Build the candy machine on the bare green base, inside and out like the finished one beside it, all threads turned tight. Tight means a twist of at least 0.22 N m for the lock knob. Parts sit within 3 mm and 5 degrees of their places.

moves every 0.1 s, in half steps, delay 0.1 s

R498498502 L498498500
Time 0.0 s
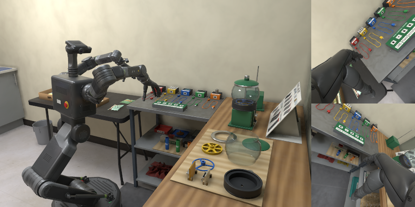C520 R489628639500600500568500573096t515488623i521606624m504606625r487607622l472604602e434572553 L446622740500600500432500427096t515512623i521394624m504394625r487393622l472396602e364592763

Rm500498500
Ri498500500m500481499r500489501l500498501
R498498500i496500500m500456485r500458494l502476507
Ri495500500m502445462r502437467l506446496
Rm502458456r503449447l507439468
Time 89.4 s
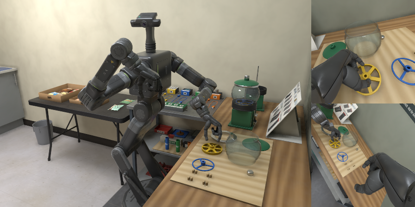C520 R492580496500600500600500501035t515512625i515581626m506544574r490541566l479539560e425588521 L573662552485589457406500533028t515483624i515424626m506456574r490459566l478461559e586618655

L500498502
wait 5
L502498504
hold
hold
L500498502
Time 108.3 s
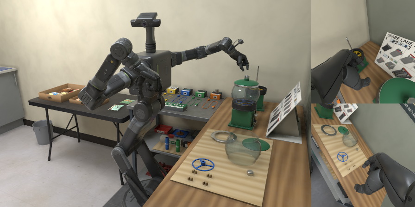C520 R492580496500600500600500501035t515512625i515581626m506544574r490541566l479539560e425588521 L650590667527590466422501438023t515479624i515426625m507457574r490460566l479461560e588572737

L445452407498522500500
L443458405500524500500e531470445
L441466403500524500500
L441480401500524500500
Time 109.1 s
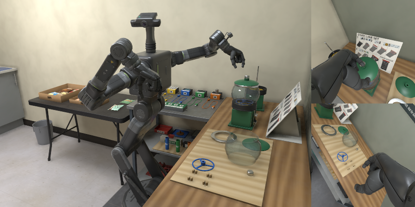C520 R492580496500600500600500501035t515512625i515581626m506544574r490541566l479539560e425588521 L626579629515590459406500466023t515479624i515426625m507457574r490460566l479461560e600565713

L450562414500522500500
L455574426500520500500
L458584434498518500500
L462594441498514500500
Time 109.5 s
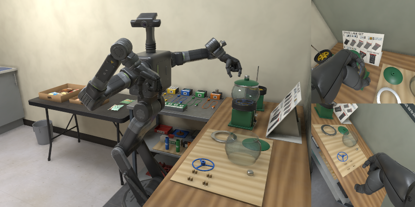C520 R492580496500600500600500500035t515512625i515581626m506544574r490541566l479539560e425588521 L615591611509590457402501480023t515479624i515426625m507457574r490460566l479461560e604568701

L467600447498512500500
L469604449500512500500e506550461
L471606450500512500500e502550462
L471606452500512500500e498554458
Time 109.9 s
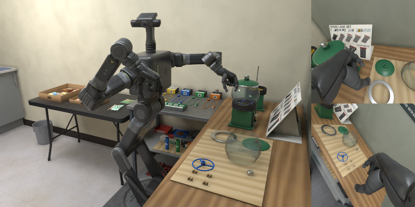C520 R492580496500600500600500501035t515512625i515581626m506544574r490541566l479539560e425588521 L608610600505590456401501489023t515479624i515426625m507457574r490460566l479461560e605578692

L471602452498512500500e494558458
L472608454498512500500e492560461
L472602454498512500500e490554461
L477586464500510500500
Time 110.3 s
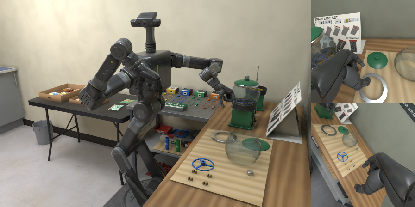C520 R492580496500600500600500501035t515512625i515581626m506544574r490541566l479539560e425588521 L601631590502590456400500497023t515479624i515426625m507457574r490460566l479461560e604589684

L483560473500508500500
L491532487
hold
L500500502
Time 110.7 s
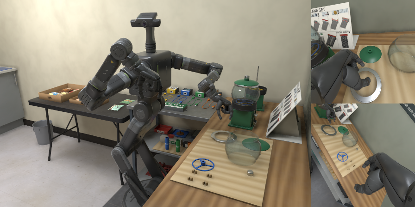C520 R492580496500600500600500501035t515512625i515581626m506544574r490541566l479539560e425588521 L598645584499590456400500503023t515479624i515426625m507457574r490460566l479461560e602596679

hold
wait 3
L502498504
hold
hold
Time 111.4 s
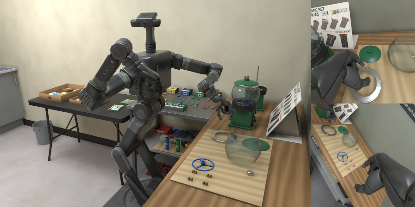C520 R492580496500600500600500501035t515512625i515581626m506544574r490541566l479539560e425588521 L598645584499590456400500503023t515479624i515426625m507457574r490460566l479461560e602597679

hold
B500498500
L500500502 B499489501
B499476501
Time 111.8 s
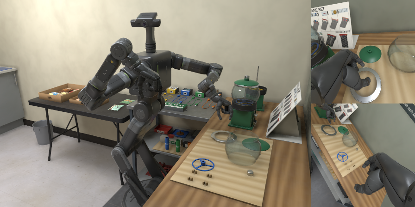C520 R492580496500600500600500501035t515512625i515581626m506544574r490541566l479539560e425588521 L598645584499589455400500503023t515479624i515426625m507457574r490460566l479461560e602596679

B498464502
B498456502
B498455502
B498460501
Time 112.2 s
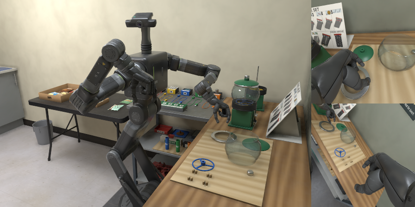C520 R484580482500600500600500501035t515512625i515581626m506544574r490541566l479539560e418588509 L589645570499590455400500502023t515479624i515426625m507457574r490460566l479461560e595597668

B498471501
B499485501
hold
hold
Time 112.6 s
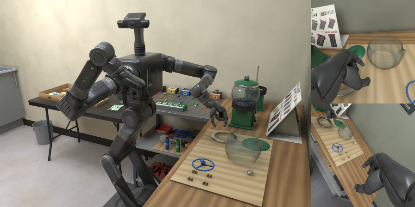C520 R478580472500600501600500501035t515512625i515581626m506544574r490541566l479539560e412588498 L583645561500590456400501502023t515479624i515426625m507457574r490460566l479461560e588597658

hold
hold
hold
hold
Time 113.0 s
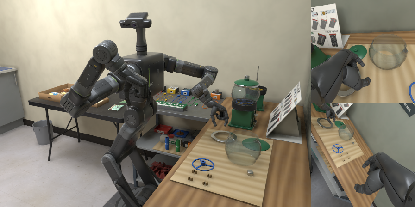C520 R480580474500600500600500501035t515512625i515581626m506544574r490541566l479539560e412588498 L585645563499589455400500502023t515479624i515426625m507457574r490460566l479461560e588597658

hold
hold
hold
hold
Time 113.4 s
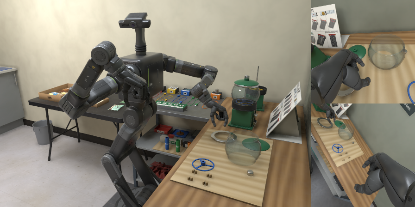C520 R479580473500600500600500501035t515512625i515581626m506544574r490541566l479539560e412588498 L584645562499590455400500502023t515479624i515426625m507457574r490460566l479461560e588597658

hold
L493500491500502500500
L486502479500506500500
L477506464500510500500
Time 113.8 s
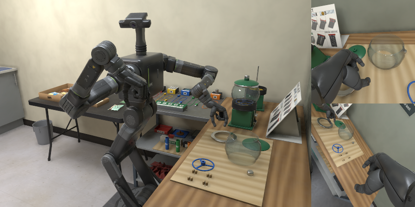C520 R479580473500600500600500501035t515512625i515581626m506544574r490541566l479539560e412588498 L583645561499590456400500503023t515479624i515426625m507457574r490460566l479461560e588597657

L467508449500512500500
L456512432498516500500e486510435
L448514420498520500500e483504425
L446514417500522500500
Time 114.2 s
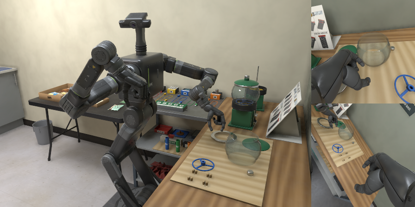C520 R479580473500600500600500501035t515512625i515581626m506544574r490541566l479539560e412588498 L576647550495589456401500512023t515479624i515426625m507457574r490460566l479461560e586599648

L444514415500522500500
L446518417498520500500e469512427
L446522415498520500500e465510427
L448526418498520500500e459514427
